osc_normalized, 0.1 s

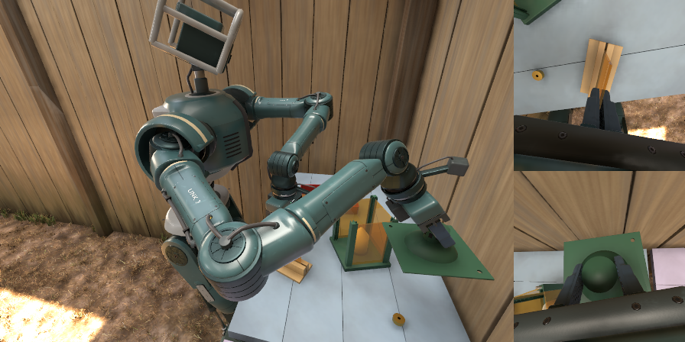R 608 -208 266, 61 12 -78, 19 -98 -1, 45. L 286 -117 141, 1 1 -100, -39 -92 -1, 3. Base. Camera 385 -665 614, -27 85 -45, 96 27 -6

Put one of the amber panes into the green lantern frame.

[0.000, 0.000, 0.000, 0.000, 0.000, 0.000, 0.36, 0.000, 0.005, 0.087, 0.000, 0.000, 0.000, 1.00, 0.000, 0.000, 0.000]
